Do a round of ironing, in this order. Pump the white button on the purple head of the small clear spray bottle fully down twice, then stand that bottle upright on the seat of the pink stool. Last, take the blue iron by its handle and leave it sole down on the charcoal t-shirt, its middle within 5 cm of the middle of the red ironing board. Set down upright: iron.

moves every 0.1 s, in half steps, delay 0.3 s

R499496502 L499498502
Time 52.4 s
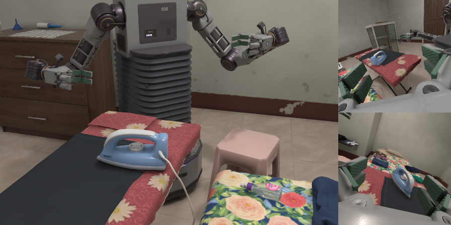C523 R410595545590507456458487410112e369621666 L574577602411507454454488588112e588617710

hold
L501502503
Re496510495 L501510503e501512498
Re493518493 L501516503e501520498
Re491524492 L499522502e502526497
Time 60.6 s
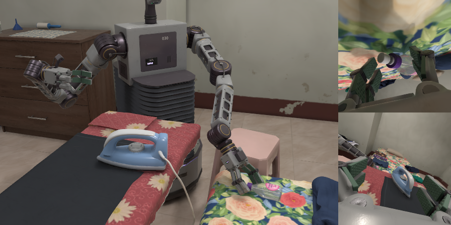C523 R410595545590507456458487410112e357648653 L570693506546568443577500563071e558615631

hold
hold
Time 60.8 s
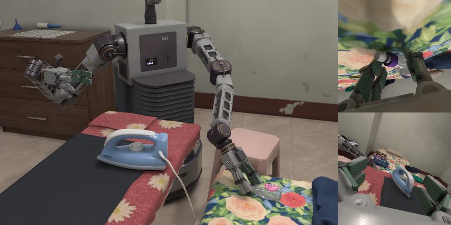C523 R410595545590507456458487410112e357648653 L570692506547568444577500564041e558615631

hold
L500504507
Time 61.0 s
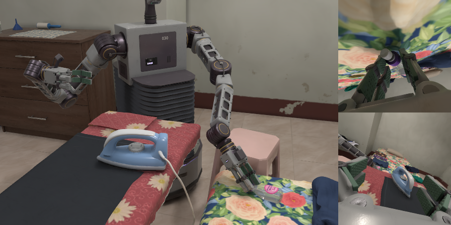C523 R410595545590507456458487410112e357648653 L570691506548567444577499564030e558615631

L498502518501504503500
L495500533502508504500
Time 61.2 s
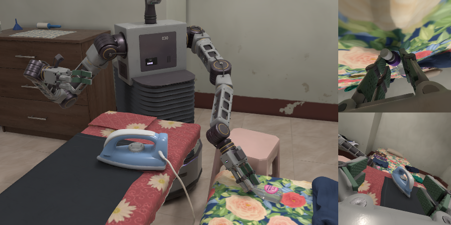C523 R410595545590507456458487410112e357648653 L570692506548567444577499564030e558615631

L491496542502512504500
L491494549502516501500
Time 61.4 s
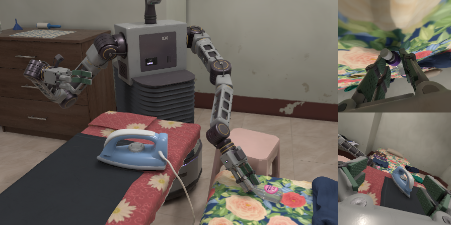C523 R410595545590507456457487410112e357648653 L570692507548567444577499564030e559615631

R501496503 L491494554500522500500
L489498560500526500500
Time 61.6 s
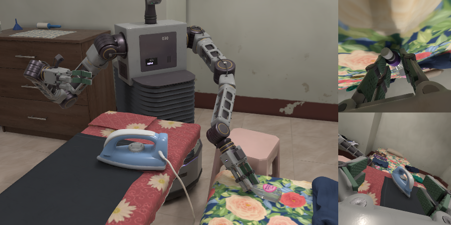C523 R410595545590507456458487410112e357648653 L570692509546568443578500562030e565614633

L490500558500524500500
L490502551500520500500
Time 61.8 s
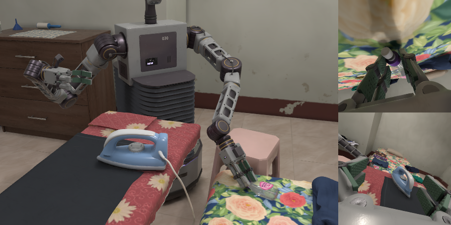C523 R410595545590507456458487410112e357649653 L569692514542568440582500558029e573613637

L493502536
L497502522502504501540
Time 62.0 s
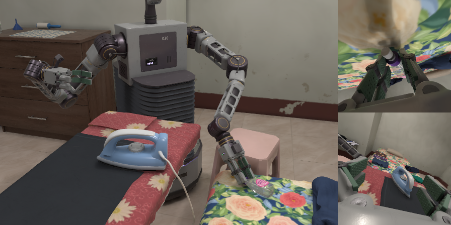C523 R410595545590507456458487410112e357648653 L567692520537568437587500550029e582611642

L498502511502502501540
L499500504502500501540
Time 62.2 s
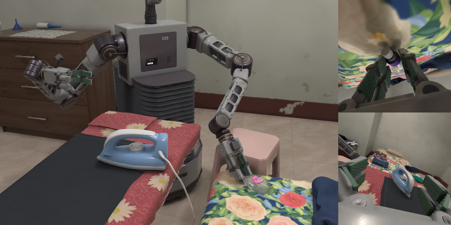C523 R410595545590507456458487410112e357648653 L566692525532568434590500544029e588610646

L501498503500500500540
L502496501500500500527
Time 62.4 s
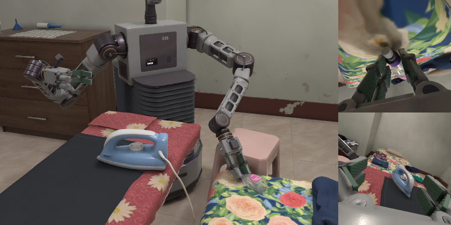C523 R410595545590507456458487410112e357648653 L566692528531568433591500542030e590610647

hold
hold
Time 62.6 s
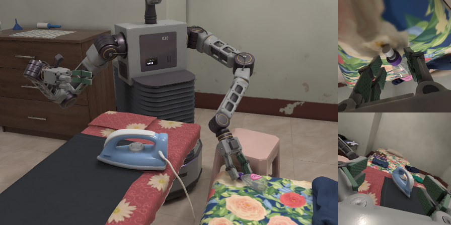C523 R410595545590507456458487410112e357648653 L566693528531568434591500542061e590610648

hold
hold
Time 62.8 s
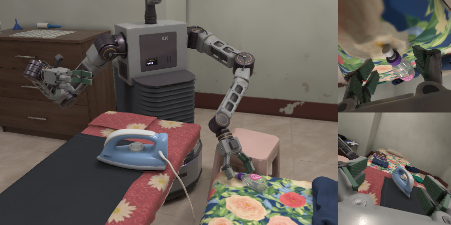C523 R410595545590507456458487410112e357648653 L566693528531568434591500542088e590610648

hold
L500494500
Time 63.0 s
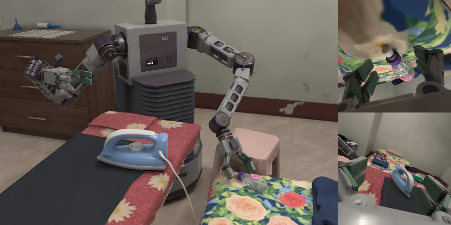C523 R410595545590507456458487410112e357648653 L566693528531568434591500542088e590610648

hold
hold
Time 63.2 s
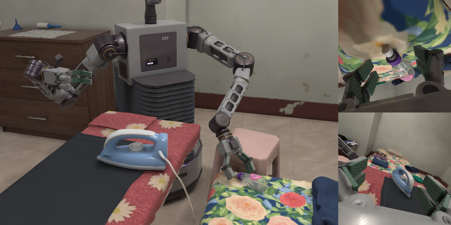C523 R410595545590507456458487410112e357648653 L566693528531568434591500542088e590610648

hold
L505496496502496501500
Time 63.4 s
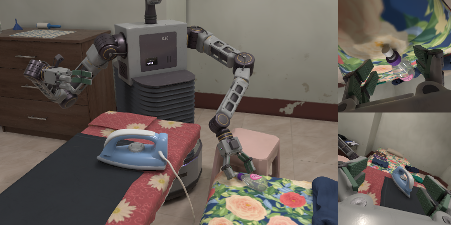C523 R410595545590507456458487410112e357648653 L566693528531568434591500542088e590610648

L509494489505492503500
L516490479508484506500
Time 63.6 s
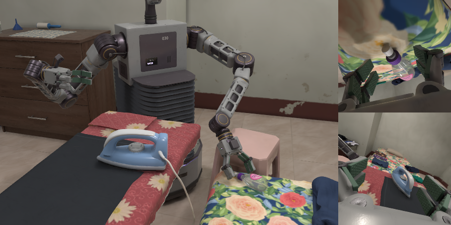C523 R410595545590507456458487410112e357648653 L566692528531568434591500542088e590610647

L522488471512480508500
L523490465512480508500
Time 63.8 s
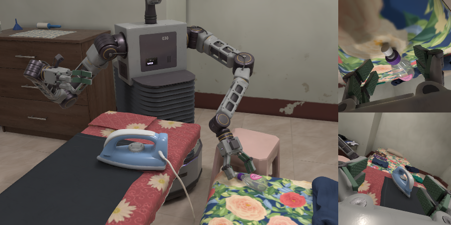C523 R410595545590507456457487410112e357648653 L567692527532569435590500543088e589610647

L526494465509486504500
L525500466505492503500
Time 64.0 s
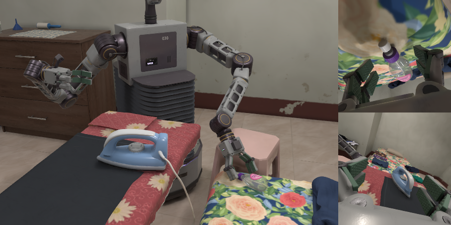C523 R410595545590507456457487410112e357648653 L568692525534572439587500549088e587610645

L522504471
L514502478
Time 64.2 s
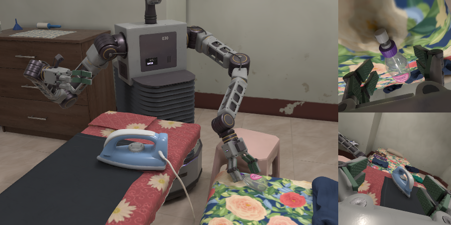C523 R410595545590507456457487410112e357648653 L571691521536576445584500555088e583609641

L509500487
hold
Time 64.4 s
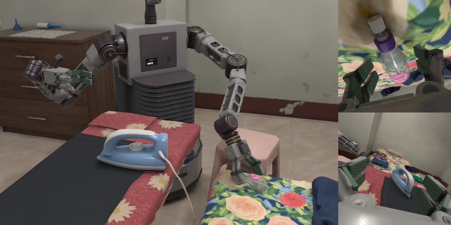C523 R410595545590507456457487410112e357648653 L573692517536577447582500557088e578610639

L503496499
hold
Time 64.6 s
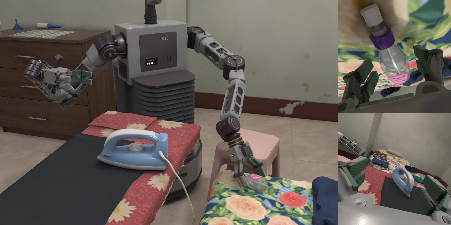C523 R410595545590507456457487410112e357648653 L575693515536577447582500557088e575611637

L502496501500500500460
L501496503500500500460
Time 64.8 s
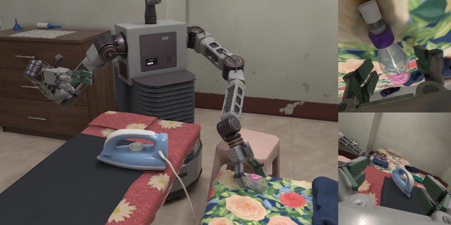C523 R410595545590507456457487410112e357648653 L575693515536577447583500556088e575611637

L501496503500500500460
L501496503498500499464
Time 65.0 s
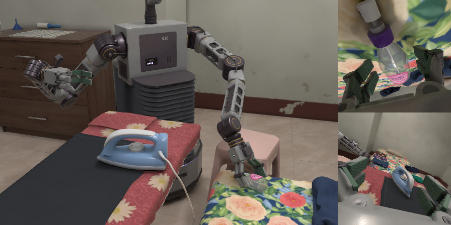C523 R410595545590507456457487410112e357648653 L575693514536577447583500556088e574611637

hold
L499498502500500500500
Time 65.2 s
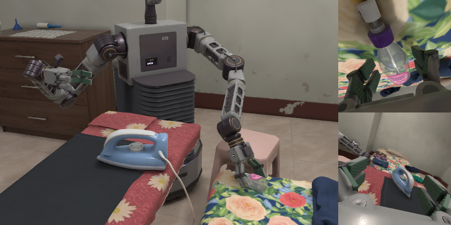C523 R410595545590507456457487410112e357648653 L575693515536577447583500556072e574611637

hold
hold
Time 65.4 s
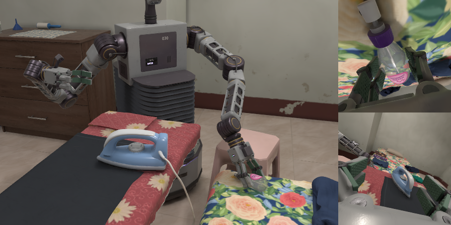C523 R410595545590507456458487410112e357648653 L575693515536576447583500556056e575611637

L499496502
R501490503e499492497 L499490502e494496498
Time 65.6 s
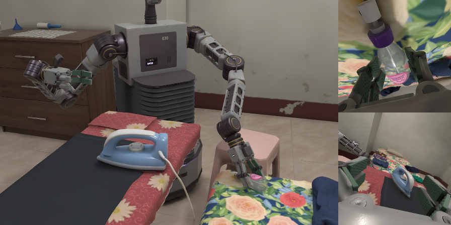C523 R410595545590507456458487410112e357648653 L575693515536577447583500556055e575611637

R501478503e499480497 L501478503e494484498
R501464503e498466499 L502462501e494470498
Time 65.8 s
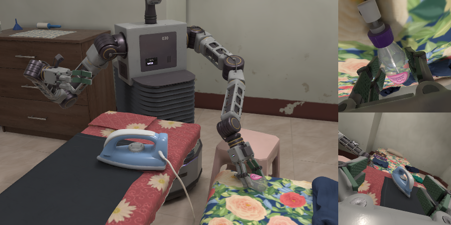C523 R410595545590507456458487410112e357648653 L575693515536577447583500556055e574611637

R501452503e498456496 L502450501e497460498
R501442503e496452492 L501442503e499452497
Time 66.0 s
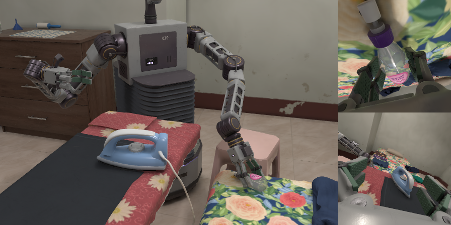C523 R410594545590507456458487410112e357648653 L575692515536577447583500556055e574611637

R501444503e496452492 L501444503e499452497
R501450503e498456496 L501450503e497458498
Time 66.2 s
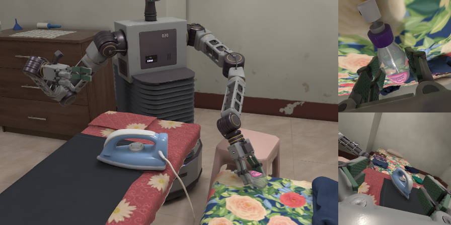C523 R410590545590507456458487410112e357645653 L575688514536577447583500556055e575607637

R501454503e499456497 L499454502e494462498
R501456503e499456497 L501454503e494460498
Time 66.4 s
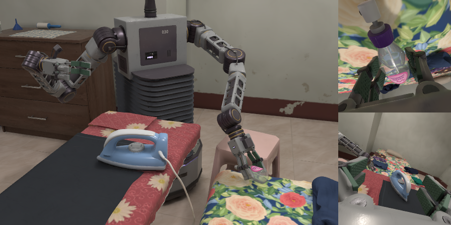C523 R410584545590507456458487410112e357640653 L575682514536577447583500556055e575602637

R501456503e499456497 L501456503e492460497
R501454503e499456497 L501452503e495458497
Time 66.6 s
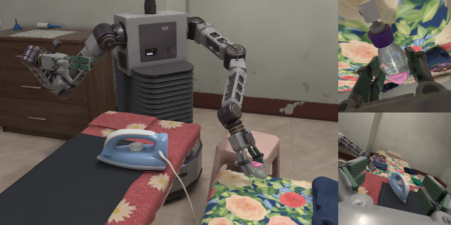C523 R410579545590507456458487410112e356633652 L575676514536577447583500556055e575595637

R501454503e499456497 L499454502e492460497
R501454503e499456497 L501452503e492458497
